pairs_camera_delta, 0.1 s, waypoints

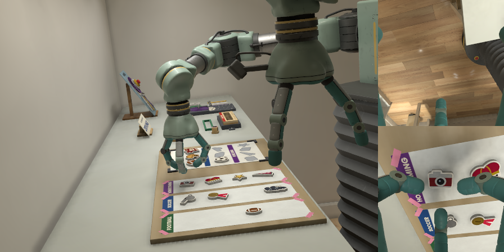R -8 113 1219, 12 97 22, 79 5 -62, 44, tips 0 -30 133, 26 15 133, -26 15 132. L 171 22 700, 11 97 22, -32 -17 93, 142, tips 0 82 147, 71 -41 147, -71 -41 147. Base. Camera 1251, -11 -97 -22

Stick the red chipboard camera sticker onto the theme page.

R: position x=+2 y=+30 z=+7 grip=+1 thumb thumb_x=+0 thumb_y=+0 thumb_z=+0 index index_x=+0 index_y=+0 index_z=+0 middle middle_x=+0 middle_y=+0 middle_z=+0 | L: position x=+0 y=+0 z=+1 | base forward=+0 left=+0 turn_left=+0.0
